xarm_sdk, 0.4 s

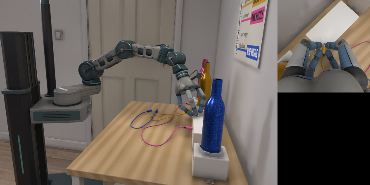R 670 -317 92, 24 -51 -83, -89 24 -40, 21, tips 0 -20 157, 20 0 157, 0 20 157, -20 0 157. Base. Camera 298 -1216 409, 12 96 -24, 99 -12 2
arm.set_servo_cartesian([670.1, -316.6, 91.6, -154.4, -23.2, -115.8])
arm.set_gripper_position(114)
arm.move_thumb(0.0, -20.0, 157.4)
arm.move_index(19.6, 0.0, 157.5)
arm.move_middle(0.0, 20.5, 157.4)
arm.move_ring(-19.9, 0.0, 157.0)
base.move(0.0, 0.0, 0.0)

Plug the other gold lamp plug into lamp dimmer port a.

arm.set_servo_cartesian([669.8, -316.6, 87.8, -154.6, -23.2, -115.8])
arm.set_gripper_position(0)
arm.move_thumb(0.0, -5.7, 149.8)
arm.move_index(-2.8, 0.0, 145.3)
arm.move_middle(0.0, -1.6, 145.2)
arm.move_ring(1.0, 0.0, 145.2)
base.move(-0.1, 0.0, 0.0)
